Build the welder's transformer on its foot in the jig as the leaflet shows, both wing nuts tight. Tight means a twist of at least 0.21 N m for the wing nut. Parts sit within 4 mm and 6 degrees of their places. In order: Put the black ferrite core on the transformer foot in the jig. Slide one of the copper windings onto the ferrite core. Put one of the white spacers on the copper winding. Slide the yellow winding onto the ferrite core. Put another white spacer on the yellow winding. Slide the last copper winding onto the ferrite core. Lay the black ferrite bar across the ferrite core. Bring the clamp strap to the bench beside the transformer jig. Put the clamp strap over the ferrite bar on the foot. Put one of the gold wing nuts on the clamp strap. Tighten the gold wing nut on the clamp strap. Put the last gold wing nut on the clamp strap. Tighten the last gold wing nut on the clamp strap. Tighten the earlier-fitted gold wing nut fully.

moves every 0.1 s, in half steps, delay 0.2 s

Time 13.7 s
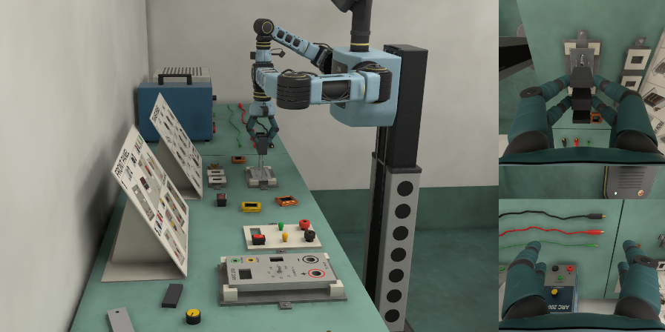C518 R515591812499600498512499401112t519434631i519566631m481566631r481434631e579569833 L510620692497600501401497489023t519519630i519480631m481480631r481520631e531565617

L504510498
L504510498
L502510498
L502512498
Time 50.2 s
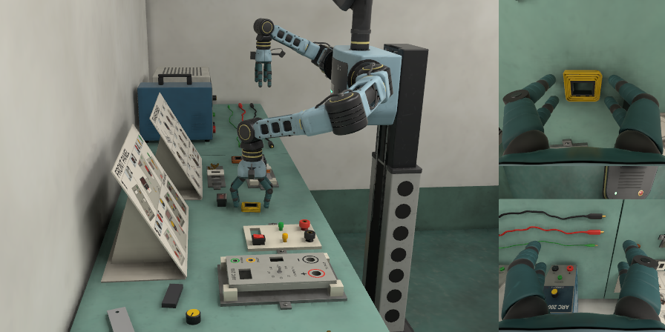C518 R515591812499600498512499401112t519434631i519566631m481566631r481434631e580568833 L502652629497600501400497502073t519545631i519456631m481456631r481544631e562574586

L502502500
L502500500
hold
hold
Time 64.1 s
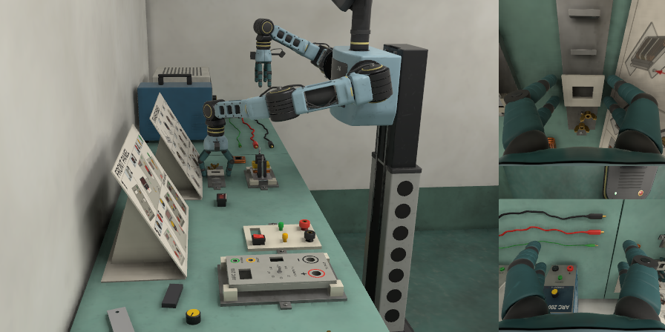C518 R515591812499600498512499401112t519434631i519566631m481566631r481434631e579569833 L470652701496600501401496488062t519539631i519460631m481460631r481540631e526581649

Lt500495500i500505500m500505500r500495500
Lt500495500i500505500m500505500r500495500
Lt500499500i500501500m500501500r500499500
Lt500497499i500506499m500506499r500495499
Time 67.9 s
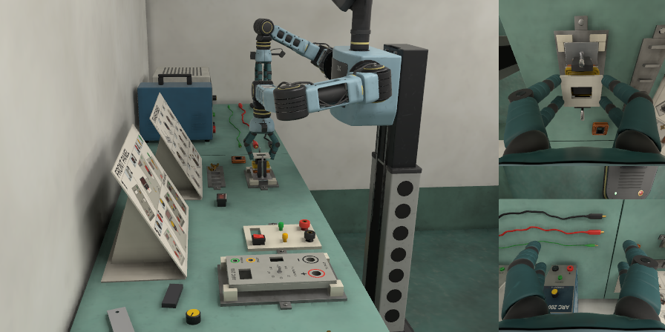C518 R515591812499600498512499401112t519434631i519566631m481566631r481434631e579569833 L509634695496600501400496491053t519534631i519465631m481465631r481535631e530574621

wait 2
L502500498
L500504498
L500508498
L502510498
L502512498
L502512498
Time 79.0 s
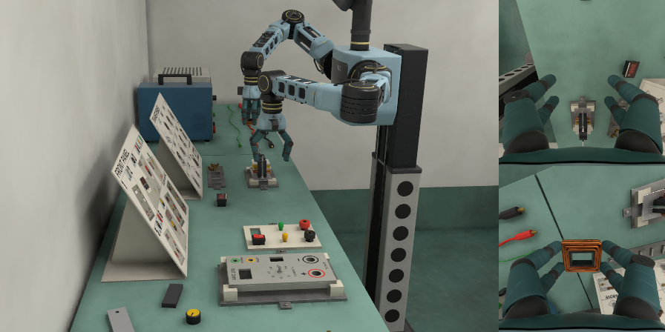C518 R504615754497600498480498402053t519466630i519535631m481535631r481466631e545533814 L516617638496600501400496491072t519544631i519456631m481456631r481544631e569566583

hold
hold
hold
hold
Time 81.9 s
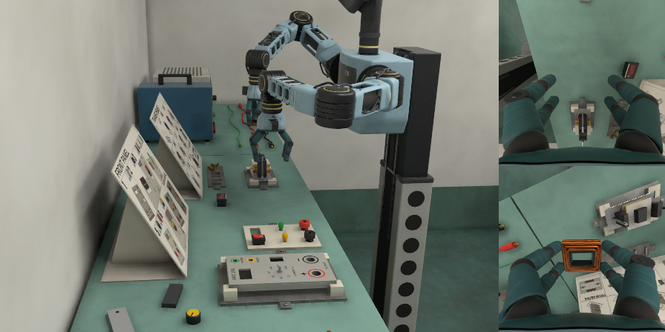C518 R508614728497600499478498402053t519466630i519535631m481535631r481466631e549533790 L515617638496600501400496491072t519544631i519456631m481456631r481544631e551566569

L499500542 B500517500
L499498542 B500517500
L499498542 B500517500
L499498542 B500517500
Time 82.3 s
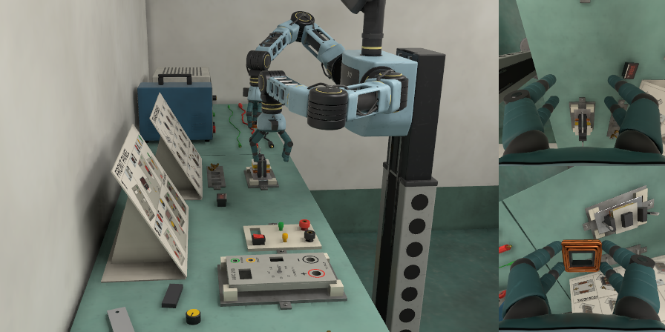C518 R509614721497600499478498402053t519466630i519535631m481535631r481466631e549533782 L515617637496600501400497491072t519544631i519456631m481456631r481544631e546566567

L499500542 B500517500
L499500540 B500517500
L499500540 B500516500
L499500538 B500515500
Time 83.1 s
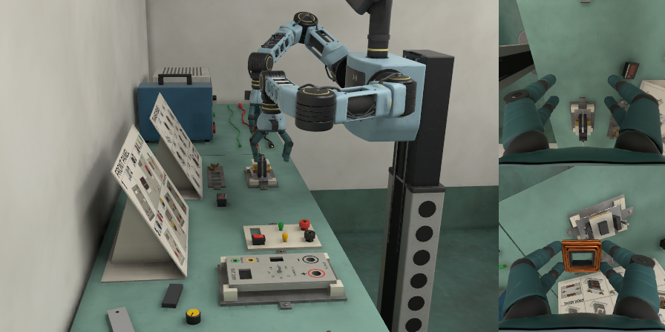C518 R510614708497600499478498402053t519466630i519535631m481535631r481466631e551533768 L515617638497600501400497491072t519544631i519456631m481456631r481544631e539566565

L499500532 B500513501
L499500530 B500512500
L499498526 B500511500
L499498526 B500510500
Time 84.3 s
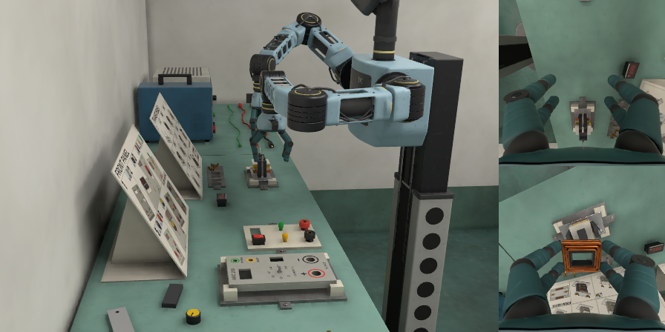C518 R511614695497600499478498402053t519466630i519535631m481535631r481466631e552533756 L515617638496600501400496491072t519544631i519456631m481456631r481544631e535566564

L502500502
hold
Rt500510499
hold
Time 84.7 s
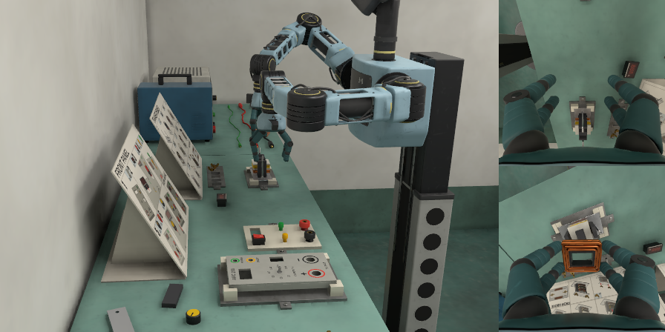C518 R512614695497600498478498402053t519466630i519535631m481535631r481466631e552533755 L515617638496600501400496491072t519544631i519456631m481456631r481544631e535566564

hold
hold
R502500498500508500500
R502502498500518500500
R504506498500528500500
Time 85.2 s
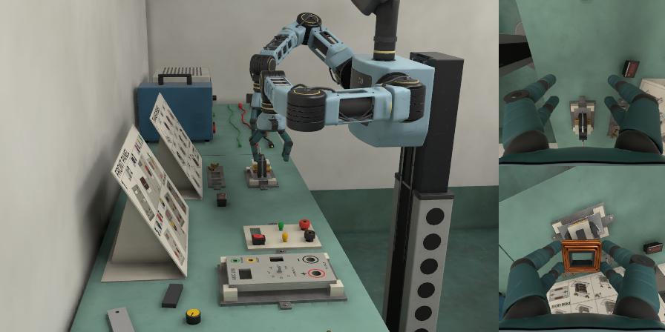C518 R511614695497600498476498403053t519466631i519534631m481535631r481466631e552533756 L515617638496600501400496491072t519544631i519456631m481456631r481544631e535566564

R504508498500534500500
R504510498500538500500
R504510498500540500500
R504510498500542500500
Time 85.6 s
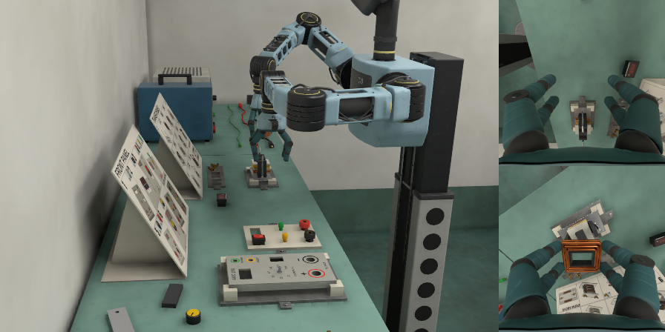C518 R511616695497600499457498410053t519466631i519534631m481535631r481466631e552532755 L515617639496600501400496491072t519544631i519456631m481456631r481544631e535566564

R502510498500542500500
R502508498500542500500
R502508498500540500500
R504510500500540500500
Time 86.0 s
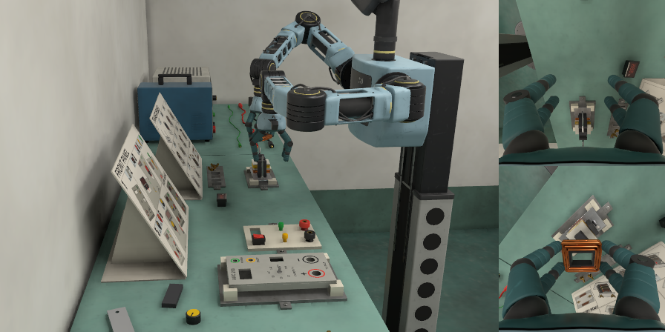C518 R511618694497600499438498421053t519466631i519534631m481535631r481466631e551531754 L515617639496600501400496491072t519544631i519456631m481456631r481544631e535566564

R504510498500540500500
R502510498500540500500
R502510498500540500500
R502510498500542500500
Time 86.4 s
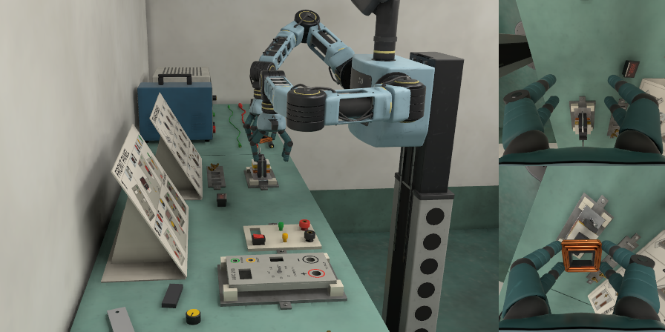C518 R511620694498600500419498441053t519466631i519534631m481535631r481466631e551531752 L515617639496600501400496491072t519544631i519456631m481456631r481544631e535566564

R504510498500542500500
R504510498500542500500
R504510498500540500500
R502510498500540500500
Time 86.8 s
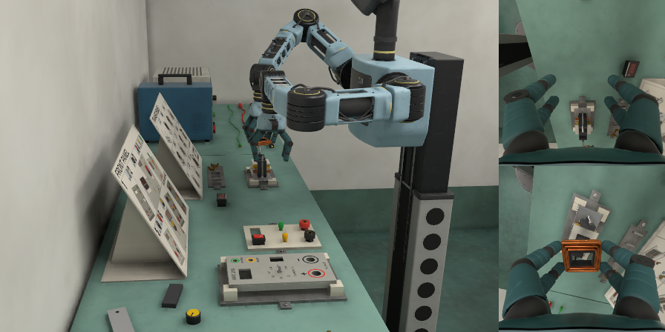C518 R511622694498600501407498463053t519466631i519534631m481535631r481466631e550530751 L515617639496600501400496491072t519544631i519456631m481456631r481544631e535566564

R502510500500540500500
R502516498500534500500
R504524498500528500500
R504534498e478516495
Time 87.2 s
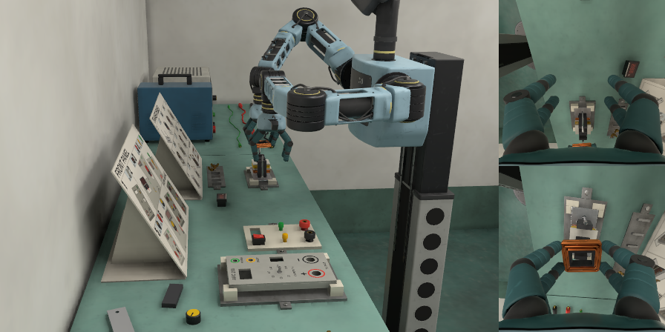C518 R510624694499600501402499482053t519466631i519534631m481535631r481466631e549529750 L515617639496600501400496491072t519544631i519456631m481456631r481544631e535566564

R502540498e476530501
R502536500500502500500
R502528500
hold
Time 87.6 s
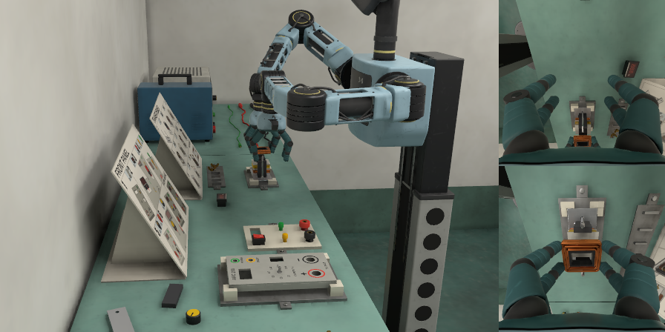C518 R510631694499600501401499490053t519466631i519534631m481535631r481466631e545532749 L515617638496600501400496491072t519544631i519456631m481456631r481544631e535566564

hold
hold
hold
hold
R502498498
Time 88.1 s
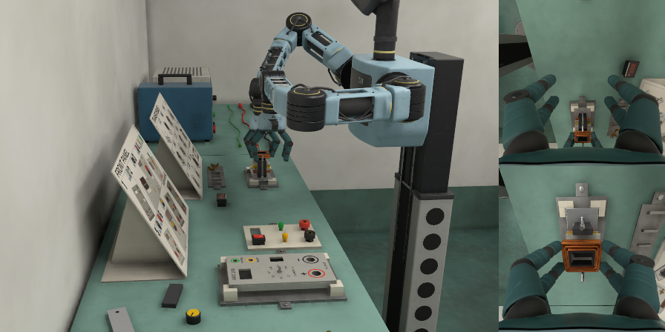C518 R510633694499600501401499490053t519466631i519534631m481535631r481466631e544533749 L515617639496600501400496491072t519544631i519456631m481456631r481544631e535566564

hold
R502498496
hold
hold
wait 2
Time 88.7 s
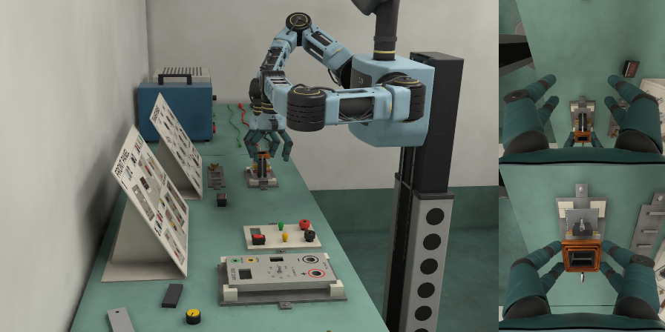C518 R510633694499600501401499490053t519466631i519534631m481535631r481466631e544533749 L515617639496600501400496491072t519544631i519456631m481456631r481544631e535566564

R502500498
R502502498
R502506498
R502508498
R502510498
R502512498
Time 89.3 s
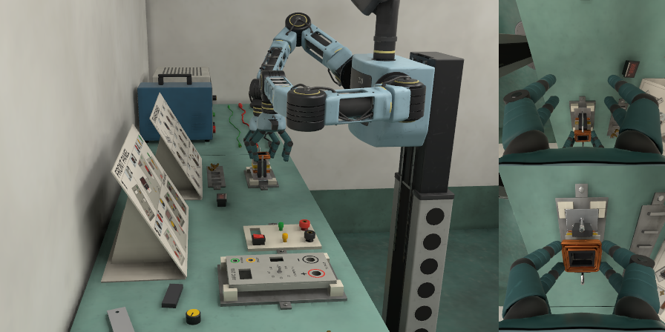C518 R510634694499600501401499490053t519466631i519534631m481535631r481466631e543533748 L515617639496600501400496491072t519544631i519456631m481456631r481544631e535566564

R502512500
R502510500
R502510498
R502510498
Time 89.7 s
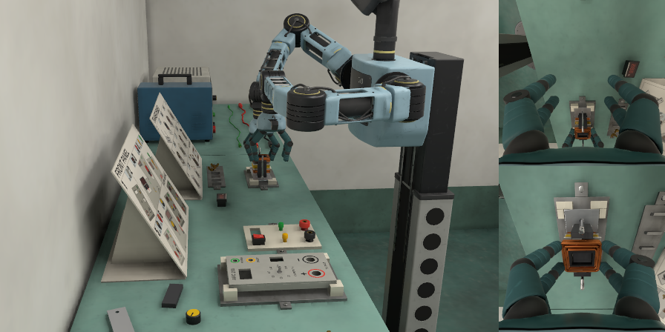C518 R510636694499600501401499490053t519466631i519534631m481535631r481466631e542534748 L515617639496600501400496491072t519544631i519456631m481456631r481544631e535566564

R502508498
R502506498
R502498498
hold
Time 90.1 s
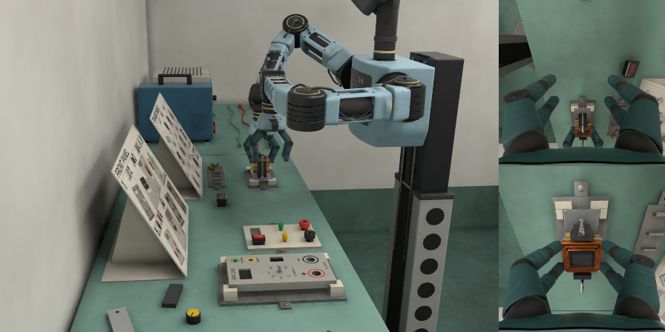C518 R510638694499600501401499490053t519466631i519534631m481534631r481466631e541535747 L515617638496600501400496491072t519544631i519456631m481456631r481544631e535566564

hold
hold
hold
hold
Rt500506499i500489498m500489498r500511498
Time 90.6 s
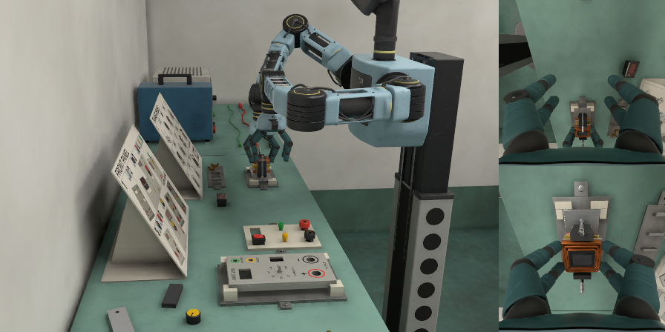C518 R510638694499600501401499490054t519465631i519535631m481535631r481465631e541534747 L515617639496600501400496491072t519544631i519456631m481456631r481544631e535566564

Rt500501500i500499500m500499500r500501500
Rt500498500i500502500m500502500r500498500
Rt500496500i500504500m500504500r500496500
Rt500491500i500509500m500509500r500491500
hold
Rt500495500
Rt500499500i500502500m500502500r500498500
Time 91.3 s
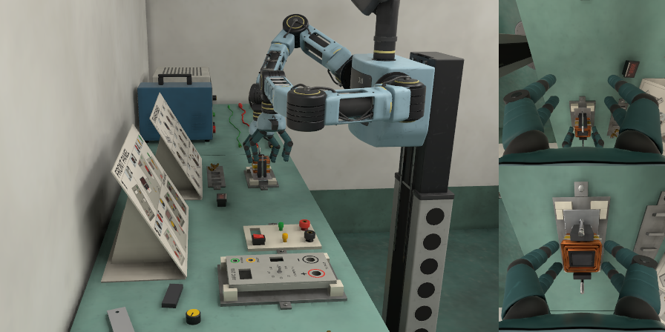C518 R510638694499600501401499490069t519457631i519542631m481542631r481458631e541534747 L515617638496600501400496491072t519544631i519456631m481456631r481544631e535566564

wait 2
R502490500 L501500478500498500500t500494500i500505500m500505500r500495500
R502482500 L499498454500496500500
R502472498 L496498426500492500500t500494500i500505500m500505500r500495500
R504466496 L495498406500490500500t500499500i500502500m500502500r500498500
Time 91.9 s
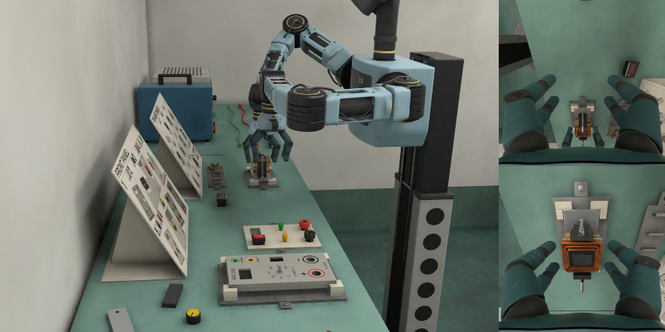C518 R510636694499600501401499490072t519456631i519544631m481544631r481456631e542534748 L515617636496600501401496490065t519540631i519459631m481459631r481541631e536566561

R504460498 L493498394500488500500t500495500i500507500m500508500r500492500
R504460498 L491498392500488500500t500499500i500501500m500501500r500499500
R504460500 L491498392498488500500t500496500i500506500m500506500r500494500
R504460502 L493498394498488500500t500501500i500499500m500499500r500501500
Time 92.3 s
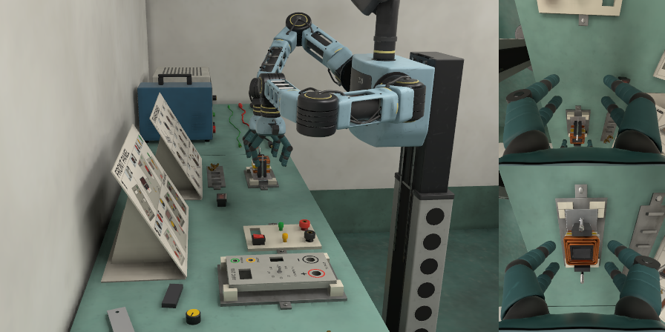C518 R510630694499600501401499490072t519456631i519544631m481544631r481456631e545532750 L514617619496600501401496484056t519536631i519463631m481464631r481536631e543567548

R504460504 L493498394498488500500i500499500
R504460504 L493498394498488500500t500502500
R504460506 L493498394498488498500
R504460506 L495498392498488498500
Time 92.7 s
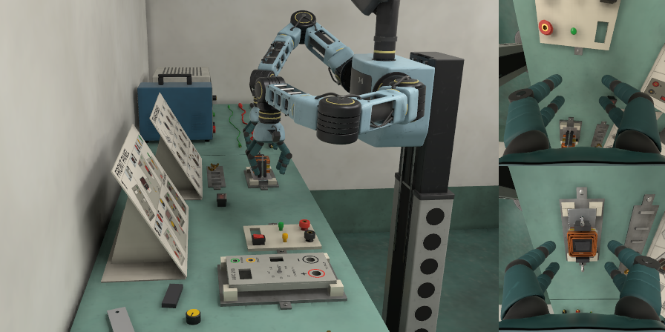C518 R510624694499600501401499490072t519456631i519544631m481544631r481456631e549531752 L512617603496600501403496478056t519536631i519464631m481464631r481536631e554567536

R506460508 L495498394498488500500
R506462508 L497496398498490500500
R506468508 L497496416498492500500
R504478506 L498498438498494500500
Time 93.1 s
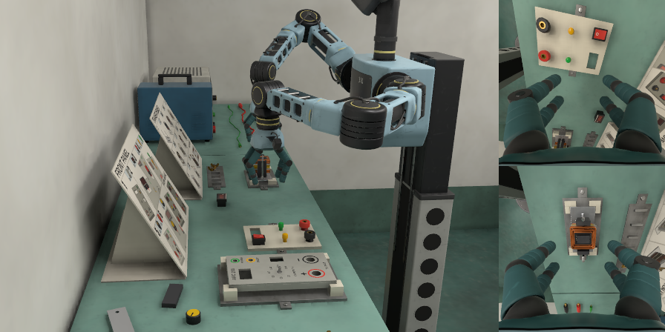C518 R511617696499600501401499490072t519456631i519544631m481544631r481456631e553530754 L511617582496600500405497470057t519537631i519463631m481463631r481537631e566567528

L499500464
R502494502
L502498496500498500500
hold
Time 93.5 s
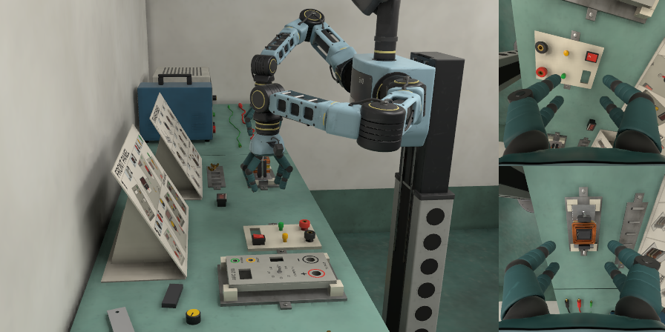C518 R511614696499600501401499490072t519456631i519544631m481544631r481456631e555530755 L510617574497600500405497468057t519537631i519463631m481463631r481537631e570566525

hold
hold
hold
hold
R502500502
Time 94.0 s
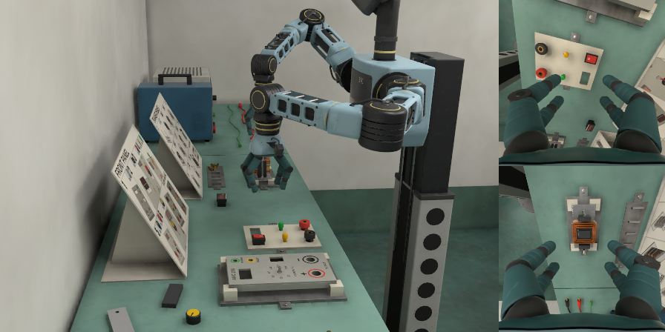C518 R511614697499600501401499490072t519456631i519544631m481544631r481456631e555530755 L510617574497600500406497467057t519537631i519463631m481463631r481537631e570566525

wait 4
R500498504500502502500
R498496514500506502500
R493492528498514504500
R487486544496522504500e531510525
R484484558494530506500
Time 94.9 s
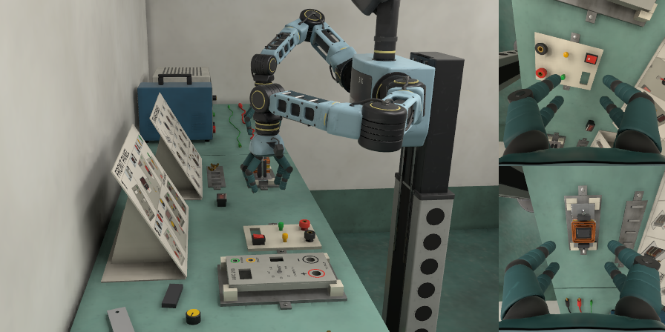C518 R511613698498600501400498492072t519456631i519544631m481544631r481456631e556531757 L510617574497600500406497467057t519537631i519463631m481463631r481537631e570566525

R484484568492536506500e551526538
R486488572488542506500
R490494570484544503500e559554544
R494502560480544501500
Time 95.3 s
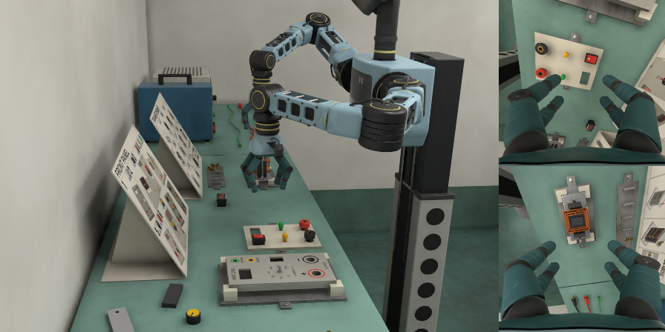C518 R507611709494600496401495513072t519456631i519544631m481544631r481456631e565536764 L511617574497600500406497467057t519537631i519463631m481463631r481537631e570566525

R497512542474542497500e543586539
R497522518470536495500e527604533
R498530488468528491500e507616522
R495534456468516489500e482622509 Le498496502
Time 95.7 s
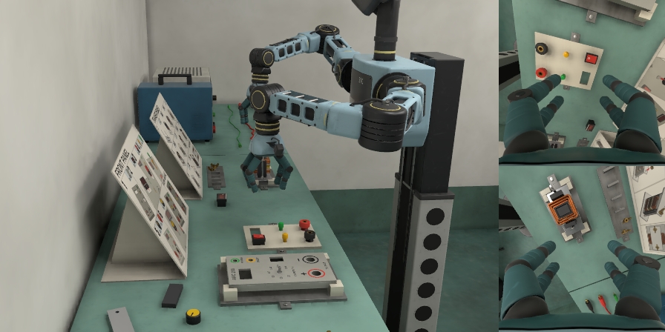C518 R505611717493599485406498535072t519456631i519544631m481544631r481456631e574550771 L511616574497600500406497467057t519537631i519463631m481463631r481537631e570566525

R492534424470506487500e456624495
R491528398476494487500e433612480
R492518376482484489500e409592463
R494508364492476492500e394566449
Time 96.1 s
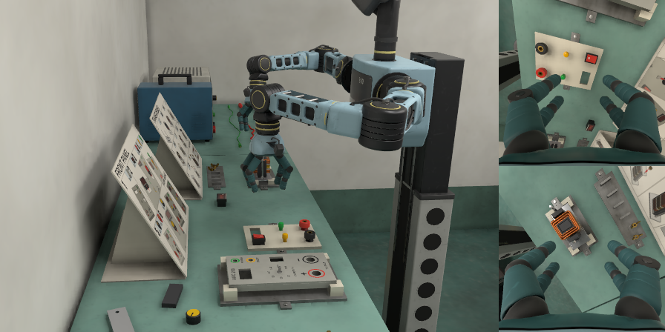C518 R504617707498594465411514543072t519456631i519544631m481544631r481456631e569570771 L510616574497600500406497467057t519537631i519463631m481463631r481537631e570565525

R498498364502470494500e386538438
R502492372510466498500e384510430
R506488386518466505500e390488426
R507486404526468509500e400468425
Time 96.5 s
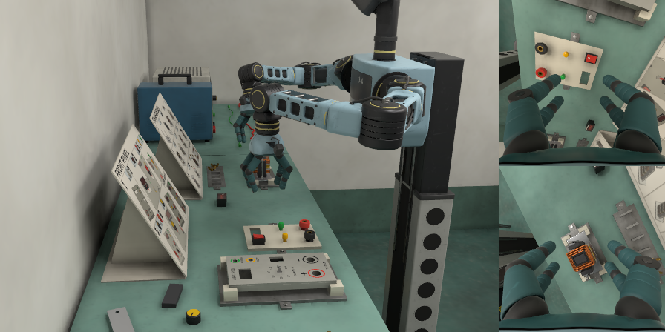C518 R503619686507593464406519530072t519456631i519544631m481544631r481456631e550579761 L510616574497600500406497467057t519537631i519463631m481463631r481537631e570565525

R506486424532470513500e412454427
R504486444534474515500e426444432
R501488460532480515500e442444438 Le496502502
R499488474530484515500e458446447
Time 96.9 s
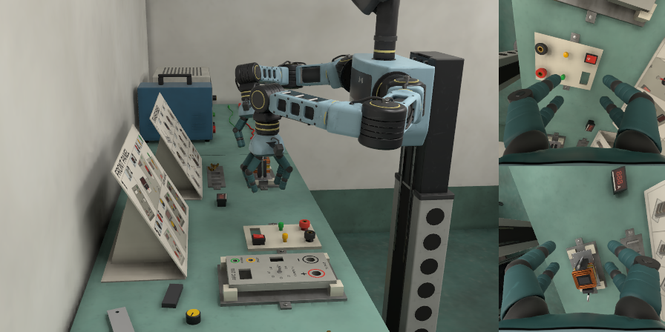C518 R504617670509598480402511513072t519456631i519544631m481544631r481456631e534573749 L510617574497600500406497467057t519537631i519463631m481463631r481537631e570566525

R497490484526488513500 Le498496502
R496492492520492511500e479464467 L502500502
R498496496512496508500 Le496510502
Re494480492
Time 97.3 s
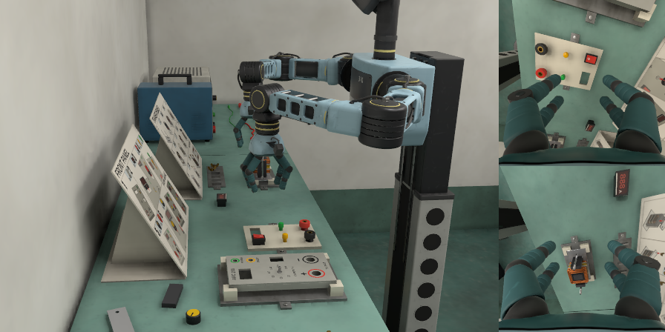C518 R503616666502600498400502505072t519456631i519544631m481544631r481456631e528565741 L511617574497600500406497467057t519537631i519463631m481463631r481537631e570565525

Le498510502
hold
hold
hold
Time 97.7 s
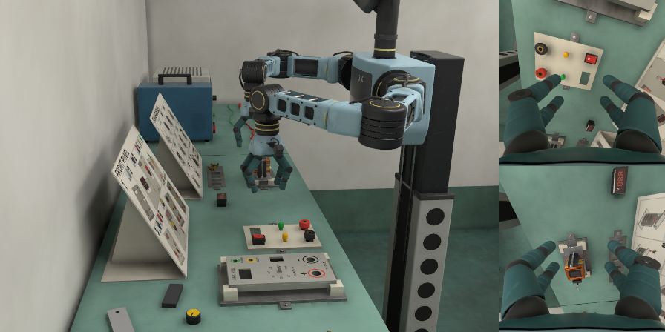C518 R503615666499600502400499504072t519456631i519544631m481544631r481456631e527563740 L510617574497600500406497467057t519537631i519463631m481463631r481537631e570566525

hold
B501502500
B503507500
B506515500
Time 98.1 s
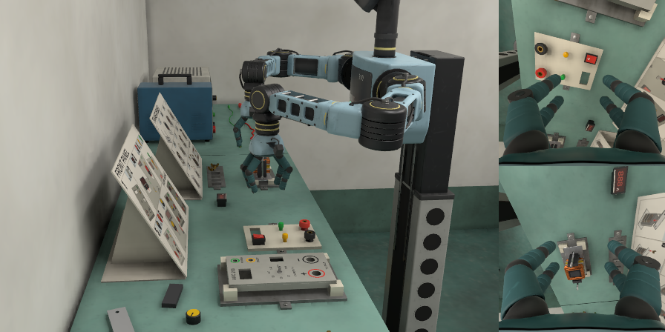C518 R503615666499600502400499504072t519456631i519544631m481544631r481456631e527563739 L510617574497600500406497467057t519537631i519463631m481463631r481537631e570566525

B509524500
B512532500
B514539500
B517545500
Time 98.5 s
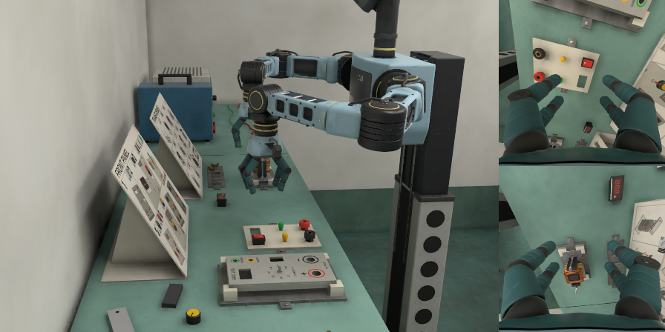C518 R501615658499600501400499504072t519456631i519544631m481544631r481456631e524563729 L508616567497600499406497467057t519537631i519463631m481463631r481537631e568566515

B519550499
B521555499
B522559500
B523562500
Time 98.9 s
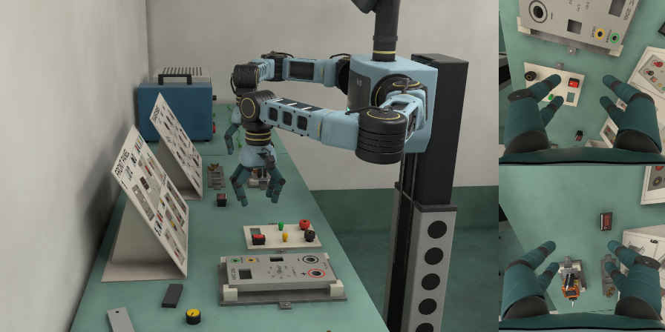C518 R494615634499600501400499504072t519456631i519544631m481544631r481456631e519563707 L502617542497600500406497467057t519537631i519463631m481463631r481537631e562566493

B524564500
B524565500
B524564500
B524563499
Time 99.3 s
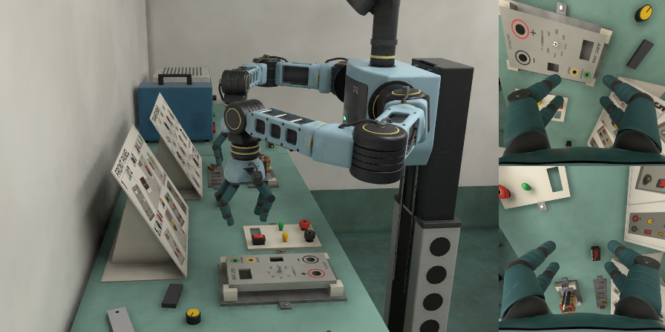C518 R487615604499600502400499504072t519456631i519544631m481544631r481456631e511563679 L495617513497600500406497467057t519537631i519463631m481463631r481537631e554566464

B523561499
B522557500
B520553500
B518548500
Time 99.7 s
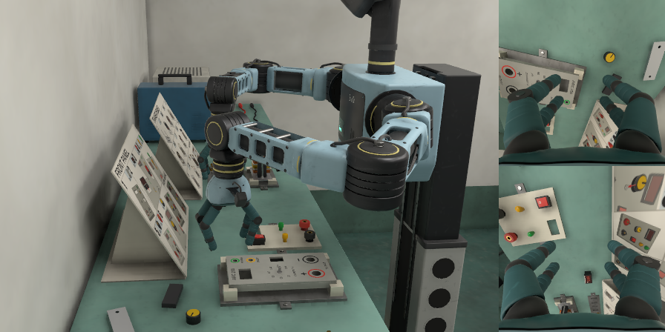C518 R480615577499600502400499504072t519456631i519544631m481544631r481456631e504563651 L487617485497600500406497467057t519537631i519463631m481463631r481537631e547566437

B516542500
B513534500
B510527500
B507520500
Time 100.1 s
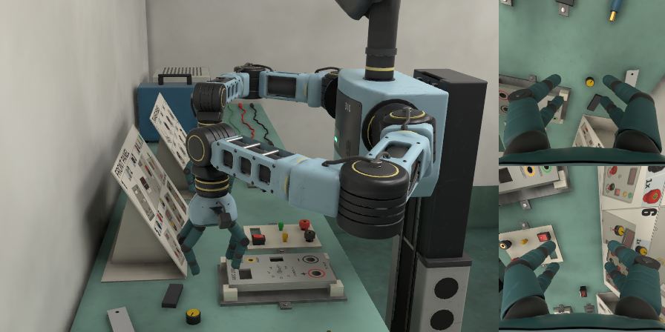C518 R475615557499600502400499504072t519456631i519544631m481544631r481456631e500563632 L482617466497600500406497467057t519537631i519463631m481463631r481537631e542566418

B504512499
hold
hold
R499502484t500503500i500497500m500497500r500503500e487512478 Le498512500
